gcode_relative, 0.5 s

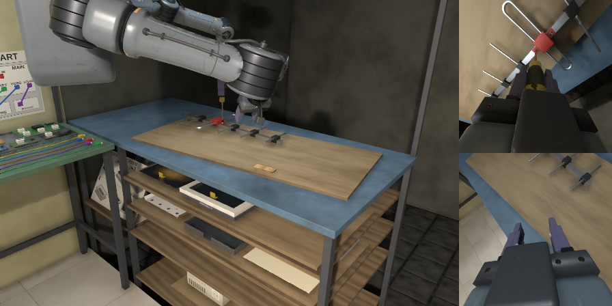R 501 91 211, 0 71 -71, 100 0 0, 50. L 567 573 189, 0 0 -100, 49 87 0, 33. Base. Camera 66 -1032 568, 29 88 -38, 95 -32 0

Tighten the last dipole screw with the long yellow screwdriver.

T2 G91 G1 X0.3 Y0.1 Z8.2 A0.3 B0.0 C29.3 S23.2
